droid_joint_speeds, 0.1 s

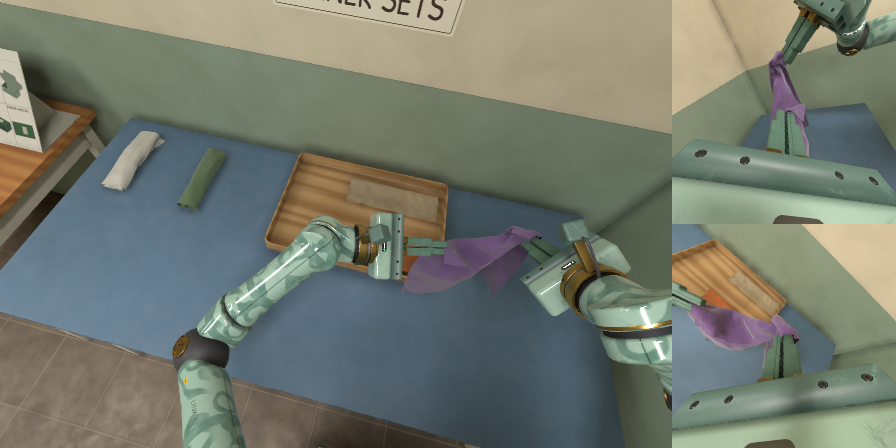R joints 92 21 -50 116 100 -141 67, 543 -77 411, 77 13 -63, 56 -62 56, 2. L joints 59 39 -36 107 120 -53 -51, 537 60 354, 27 -96 -11, -84 -18 -51, 2. Torso joints 289. Base. Camera 215 200 874, 53 8 -85, 22 -97 5

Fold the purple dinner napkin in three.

[-0.24, 0.03, 0.09, 0.08, -0.09, 0.07, -0.63, 0.96, 0.31, 0.17, -0.25, -0.05, 0.07, -0.24, 0.65, 1.00, -0.001, 0.000, 0.000, 0.00]
